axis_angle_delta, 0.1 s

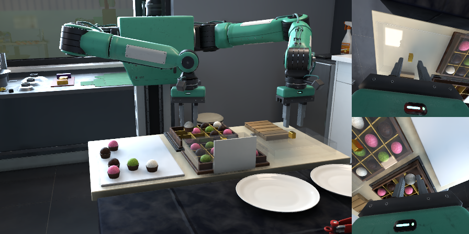R 573 33 851, 0 0 -100, -29 -96 0, 32. L 682 359 854, 0 -1 -100, 5 -100 1, 40. Base. Camera 1707 -236 1205, -94 19 -28, 20 98 -2

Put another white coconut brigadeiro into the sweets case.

right position: -1.0 2.6 -0.6; rotation: 0.94 0.33 -0.03 0.2; gripper: 3.0
left position: 0.0 0.0 0.0
base: 0.0 0.0 0.0
